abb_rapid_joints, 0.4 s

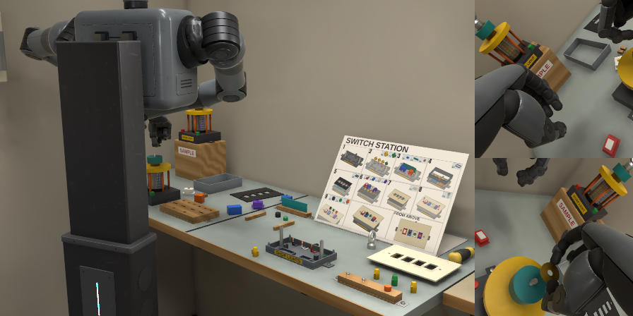R joints 65 -2 -87 74 25 -74 90, 496 238 199, 0 -1 -100, 98 19 0, 11, tips 17 27 108, 26 64 109, 6 45 65, -13 42 57. L joints 47 83 -67 88 119 -36 -44, 578 404 218, 0 -1 -100, -74 67 -1, 17, tips 16 -30 123, 25 -64 125, 6 -63 124, -13 -40 66. Torso joints 894. Base. Camera -1151 -834 581, 89 41 -21, 42 -91 -1
T_ROB_R: MoveAbsJ [65.0,-1.6,-86.9,74.0,25.4,-73.9,90.3], vmax, fine, tool0;
T_ROB_R: g_MoveTo 11.3;
T_ROB_R: Set_thumb [16.8,26.5,107.9];
T_ROB_R: Set_index [25.5,64.1,109.3];
T_ROB_R: Set_middle [5.6,44.6,64.8];
T_ROB_R: Set_ring [-13.5,42.2,57.5];
T_ROB_L: MoveAbsJ [46.9,82.9,-67.4,88.4,118.5,-35.8,-44.4], vmax, fine, tool0;
T_ROB_L: g_MoveTo 16.6;
T_ROB_L: Set_thumb [16.3,-30.4,123.3];
T_ROB_L: Set_index [25.0,-63.6,124.6];
T_ROB_L: Set_middle [5.6,-63.4,124.3];
T_ROB_L: Set_ring [-13.1,-40.2,66.4];
Set_torso [894.4];
Set_base [0.0,0.0,0.0];

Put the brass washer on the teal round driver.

T_ROB_R: MoveAbsJ [64.8,-1.7,-87.0,74.0,25.2,-73.8,90.6], vmax, fine, tool0;
T_ROB_R: g_MoveTo 0.0;
T_ROB_R: Set_thumb [18.8,29.5,106.9];
T_ROB_R: Set_index [25.6,59.9,106.7];
T_ROB_R: Set_middle [5.6,44.6,64.7];
T_ROB_R: Set_ring [-13.3,42.2,57.4];
T_ROB_L: g_MoveTo 17.1;
T_ROB_L: Set_thumb [16.4,-30.3,123.4];
T_ROB_L: Set_index [25.1,-63.6,124.6];
T_ROB_L: Set_middle [5.6,-63.9,125.1];
T_ROB_L: Set_ring [-13.3,-40.1,66.2];
